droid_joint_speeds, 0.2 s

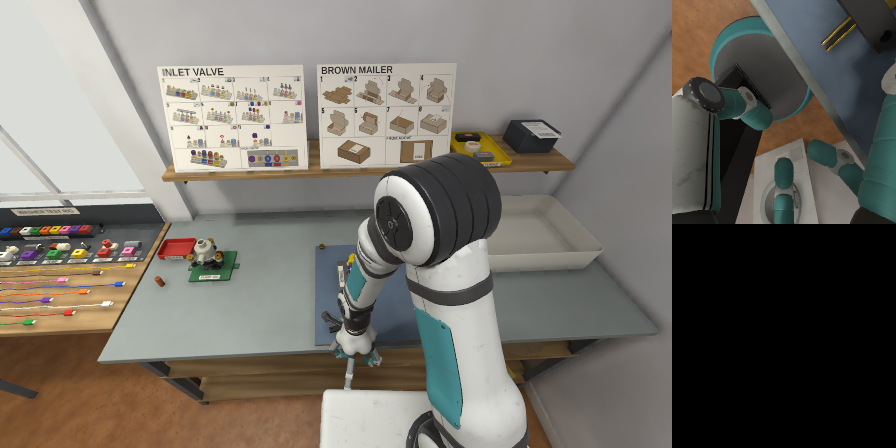R joints -28 27 141 4 21 110, 306 136 34, -15 -5 -99, 7 -100 4, 42, tips 0 -28 132, 113 -37 129, 17 24 133, -18 24 132, -113 -37 129. Torso joints 758. Base. Camera 24 190 857, 71 1 -71, 2 -100 0

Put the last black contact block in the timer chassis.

[-0.01, -0.18, 0.01, -0.01, 0.12, -1.17, 0.76, 0.000, 0.010, -0.005, -0.016, 0.002, 0.018, 0.003, -0.002, -0.005, 0.001, 0.003, -0.005, 0.011, 0.004, 0.011, 0.000, 0.000, 0.000, 0.00]
